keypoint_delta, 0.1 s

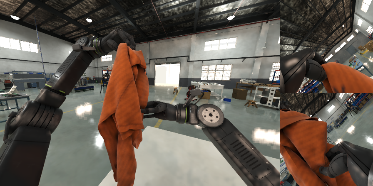R 3 108 295, -93 0 -37, -37 -1 93, 14, tips 13 25 105, 17 51 105, 4 53 105, -10 51 102, -24 52 92. L -29 -88 326, 77 57 -28, -54 82 19, 0, tips 14 -32 105, 19 -44 106, 4 -42 106, -10 -38 103, -24 -40 92. Base. Head 28 10. Camera 1423, 0 18 98, 100 0 0

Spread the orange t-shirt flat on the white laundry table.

R500500500497500507503500492t500504500i500495500m500496500r500495500l500495500 L500500500t505461476i496525487m500513494r500499500l500500500 B500500500
